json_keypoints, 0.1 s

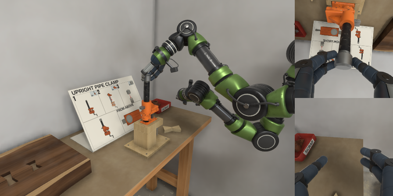R 473 -463 160, -27 -80 -53, -95 32 -1, 66, tips 0 -42 146, 12 41 147, -12 41 147. L 689 -241 340, 50 -34 -80, 54 84 -1, 27, tips 0 22 144, 12 -22 146, -12 -21 146. Base. Camera 611 558 528, 9 -94 -33, -100 -10 1
{"right": {"points": [504.6, -366.3, 224.3, 513.3, -476.5, 160.9, 432.0, -448.9, 159.9], "thumb": [0.0, -42.1, 145.6], "index": [11.5, 40.9, 146.8], "middle": [-11.5, 41.0, 146.5]}, "left": {"points": [628.6, -200.8, 435.6, 701.7, -221.6, 339.9, 676.3, -261.0, 340.5], "thumb": [0.0, 22.4, 144.5], "index": [11.5, -21.8, 146.5], "middle": [-11.5, -21.3, 145.9]}, "base": [0.0, 0.0, 0.000]}

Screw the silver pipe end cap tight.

{"right": {"points": [504.9, -366.5, 224.0, 513.8, -476.7, 160.6, 432.0, -449.0, 159.7], "thumb": [0.0, -42.3, 145.6], "index": [11.5, 41.8, 146.8], "middle": [-11.5, 41.8, 146.6]}, "left": {"points": [662.2, -171.4, 435.1, 705.3, -232.7, 340.0, 675.6, -245.4, 340.3], "thumb": [0.0, 6.6, 139.1], "index": [11.5, -6.4, 141.5], "middle": [-11.5, -9.4, 142.2]}, "base": [0.0, 0.1, 0.000]}
